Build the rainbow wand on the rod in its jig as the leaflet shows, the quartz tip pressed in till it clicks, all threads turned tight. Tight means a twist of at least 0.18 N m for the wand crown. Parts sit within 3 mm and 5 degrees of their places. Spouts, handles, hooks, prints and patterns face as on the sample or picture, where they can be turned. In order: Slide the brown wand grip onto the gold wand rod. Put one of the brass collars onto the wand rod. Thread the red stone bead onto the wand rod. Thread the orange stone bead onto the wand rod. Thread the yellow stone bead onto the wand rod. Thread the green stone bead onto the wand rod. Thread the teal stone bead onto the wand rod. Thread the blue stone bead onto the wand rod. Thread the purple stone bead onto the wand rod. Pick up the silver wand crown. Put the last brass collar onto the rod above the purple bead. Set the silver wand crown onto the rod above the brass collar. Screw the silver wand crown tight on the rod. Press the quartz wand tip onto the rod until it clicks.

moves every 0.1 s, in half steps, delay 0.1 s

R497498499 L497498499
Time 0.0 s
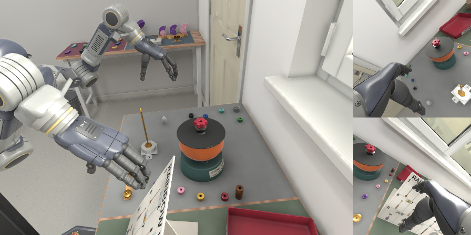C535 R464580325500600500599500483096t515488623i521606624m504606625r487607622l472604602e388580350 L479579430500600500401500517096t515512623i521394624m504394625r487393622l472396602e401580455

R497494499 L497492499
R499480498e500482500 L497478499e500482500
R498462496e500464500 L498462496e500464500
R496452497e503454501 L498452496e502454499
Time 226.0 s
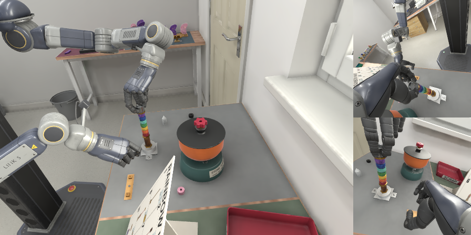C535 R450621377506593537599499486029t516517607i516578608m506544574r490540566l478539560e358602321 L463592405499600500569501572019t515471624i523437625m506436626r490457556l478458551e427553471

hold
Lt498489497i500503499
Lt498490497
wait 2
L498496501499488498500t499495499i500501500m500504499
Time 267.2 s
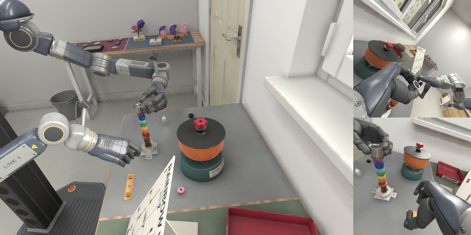C535 R450621377506593537599499486029t516517607i516578608m506544574r490540566l478539560e358602321 L464594407430518430429500571022t515474625i524436626m506437625r490457556l478459551e408584488

Lt500502500i500496500m500496500
Lt500507500i500492500m500492500r500501502l500501502
Lm500492500r500503503l500501504
Lt500504500r500502506l500501503
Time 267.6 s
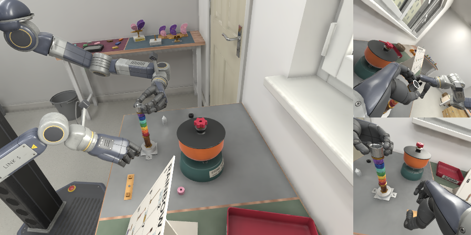C535 R450621377506593537599499486029t516517607i516578608m506544574r490540566l478539560e358602321 L464594407430518431430500571033t515478625i524430626m506431625r490458557l478459552e409584488

Lm500498500r500501504l501501505
Lr500500503l501501504
Lr500500502l501501504
Lr500500502l500500502
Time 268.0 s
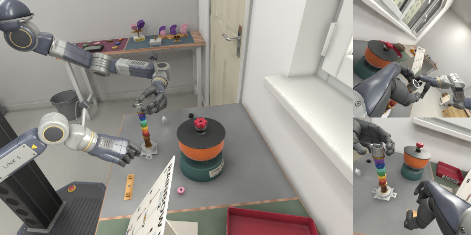C535 R450621377506593537599499486029t516517607i516578608m506544574r490540566l478539560e358602321 L464594407430518431430500571039t515480625i524427625m507427625r490460562l479461557e409584488

Lr500500502l500500502
Lr500500502
Lr500500502
L504490507t500503500i500496500m500496500r500500502
L517476520
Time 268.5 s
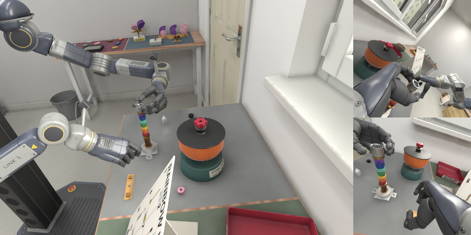C535 R450621377506593537599499486029t516517607i516578608m506544574r490540566l478539560e358602321 L464593407430518431430500571040t515481625i524426626m507426625r490460565l478461560e409583488

L522470534503502496500
L516474544507506487500
L502486546511508478500
L485498544514510475500e500480530
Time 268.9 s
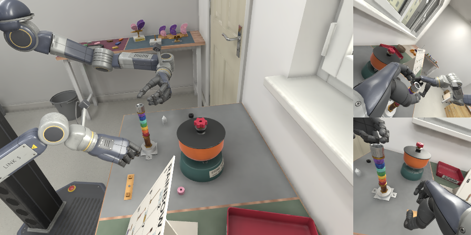C535 R450621377506593537599499486029t516517607i516578608m506544574r490540566l478539560e358602321 L468589416430527434432503574045t515483625i524423626m507423625r490460566l478461560e412578490

L476508540515510472500e492486536
L473512539517512471500
L476512535517512471500
L481514533517512471500
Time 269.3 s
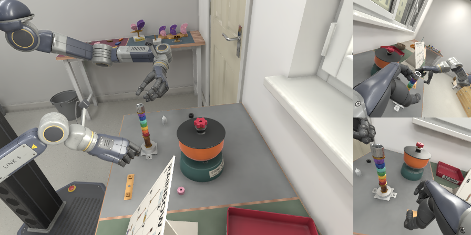C535 R450621377506593537599499486029t516517607i516578608m506544574r490540566l478539560e359602321 L463592425433549445440508579045t515483625i524423626m507423625r490460566l478461560e409575498

L486518530517512471500
L491520530514510470500
L496524527514510470500
L503526523517512471500
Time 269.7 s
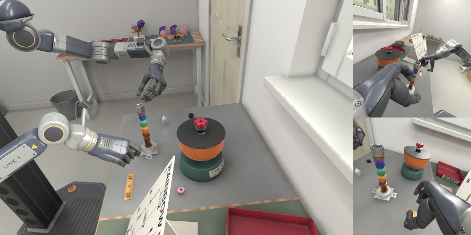C535 R450621377506593537599499486029t516517607i516578608m506544574r490540566l478539560e359602321 L462598432442569456448511585045t515483625i524423626m507423625r490460566l478461560e407575502

L508528520517512471500
L512530519517510471500
L515532517517510471500e505488504
L517534516517512471500e505488502
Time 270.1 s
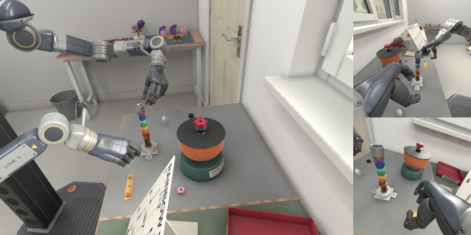C535 R450621377506593537599499486029t516517607i516578608m506544574r490540566l478539560e359602321 L465605437456585471458510590045t515483625i524423626m507423625r490460566l478461560e407572503

L517536516515512472500e503494501
L519536515514510470500
L518536518516510469500
L517536516517510471500
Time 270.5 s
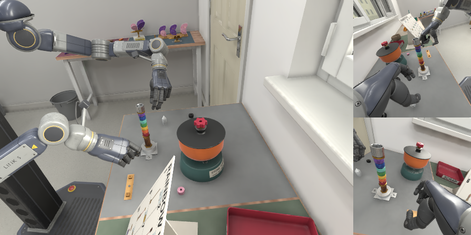C535 R450621377506593537599499486029t516517607i516578608m506544574r490540566l478539560e359602321 L470614441475595484468507594045t515483625i524423626m507423625r490460566l478461560e407572504

L517536516517510471500
L516534514515512472500
L514530513514510475500
L511526512511506478500
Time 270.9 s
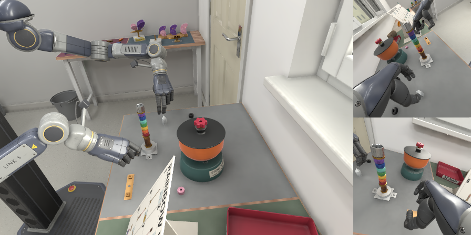C535 R450621377506593537599499486029t516517607i516578608m506544574r490540566l478539560e359602321 L475622445494600497477502597045t515483625i524423626m507423625r490460566l478461560e406574505

L506516508506504486500
L501506502
hold
L497498499502500499500
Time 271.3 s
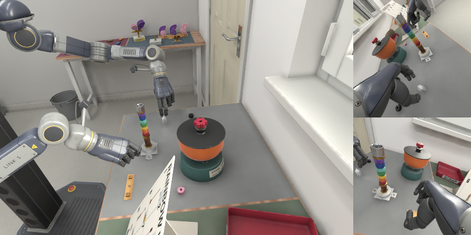C535 R450621377506593537599499486029t516517607i516578608m506544574r490540566l478539560e359602321 L477624446500600500479500598045t515483625i524423626m507423625r490460566l478461560e405575505

hold
L498498501500500500500
L498510501t500493500i500505500m500505500
L499530498500496500500e499506494
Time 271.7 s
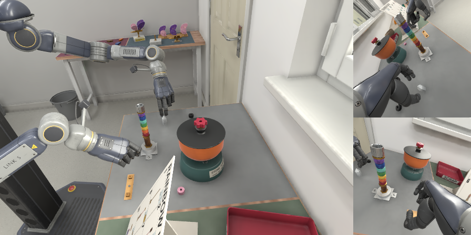C535 R450621377506593537599499486029t516517607i516578608m506544574r490540566l478539560e359602321 L477625446500600500479500598044t515482625i524423626m507424625r490460566l478461560e404575505

L499542498t500493500i500506500m500505500
L497540499500496500500t500499500i500502500
L497536499t500493498i499504499m500503499r500500499l500500499
L497528499t500499500i500503500m500503500r500500501l501500500
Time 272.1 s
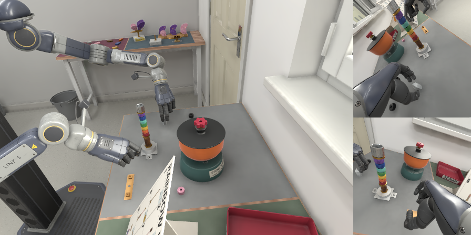C535 R450621377506593537599499486029t516517607i516578608m506544574r490540566l478539560e358602321 L477634446500600500476500597032t515476625i524429625m507429625r490460566l478461560e403578503

L497518499t500495499i500503500r500500499l501500499
Lt501492498i500504499m500503499r500500498l501500498
L498500501t500502500i499500500m500501500r500499500l500501500
Li500499500r500500501l500500501
